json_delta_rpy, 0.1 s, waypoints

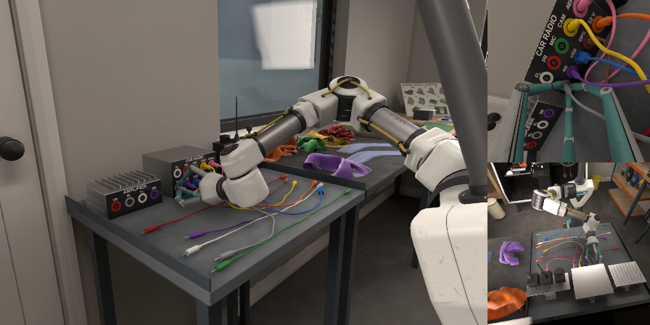R 836 -46 26, 96 -8 -27, -27 3 -96, 8, tips 0 -16 198, 6 5 198, -6 5 198. Base. Camera 87 522 357, 64 -72 -26, -75 -66 0

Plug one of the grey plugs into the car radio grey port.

{"arm": {"position": {"x": 0.1, "y": -1.2, "z": -0.2}, "rotation": {"roll": 0.0, "pitch": 0.2, "yaw": 0.0}, "grip": 0.14, "thumb": {"thumb_x": 0.0, "thumb_y": -0.7, "thumb_z": 1.4}, "index": {"index_x": 12.3, "index_y": 5.3, "index_z": 1.1}, "middle": {"middle_x": -8.3, "middle_y": 4.0, "middle_z": 1.5}}, "base": {"forward": -0.1, "left": 0.2, "turn_left": 0.0}}
